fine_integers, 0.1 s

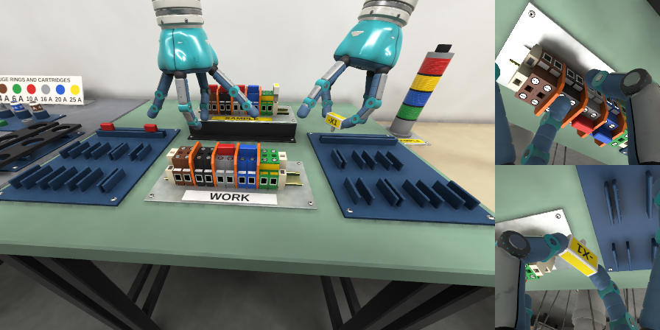R 479 -101 96, -12 20 -97, -85 -53 0, 29, tips 0 -19 122, 76 0 121, 0 23 122, -76 0 122. L 455 133 89, 0 -4 -100, 100 -2 0, 21, tips 0 17 123, 91 0 113, 0 -17 123, -95 0 110. Base. Head 7 36. Camera 164 11 209, 80 10 -59, 13 -99 0
47945,-10111,9599,-26290,14604,3077,2935,0,-1944,12186,7565,0,12147,0,2331,12244,-7637,0,12169,45456,13270,8949,22254,21770,-492,2113,0,1715,12289,9058,0,11337,0,-1738,12303,-9498,0,10956,0,0,0,1298,6280

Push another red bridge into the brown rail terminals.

44919,-6127,9480,-23309,18486,2910,1453,0,361,10727,7570,0,12142,0,-1263,9942,-7602,0,12185,47701,17723,8760,22597,20769,-1180,2240,0,1767,12294,9648,0,10840,0,-1791,12295,-9586,0,10909,19,0,0,1300,6279
